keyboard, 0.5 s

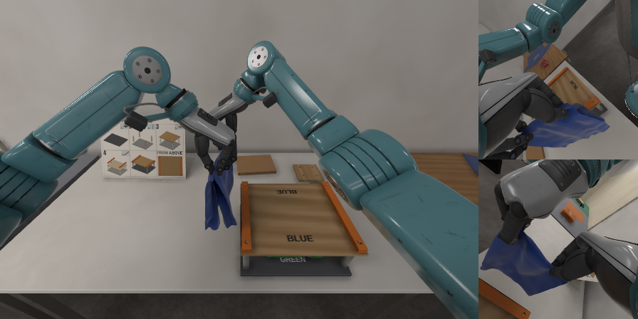R -46 254 423, -1 100 0, -100 -1 0, 0, tips 14 37 125, 17 52 126, 3 51 126. L -47 254 316, -1 100 0, -100 -1 0, 0, tips 13 -34 125, 18 -49 125, 4 -51 125. Base. Head 0 36. Camera 610, 0 58 81, 100 0 0

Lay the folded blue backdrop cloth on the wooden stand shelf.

L> x1 B 1 -64 0.0
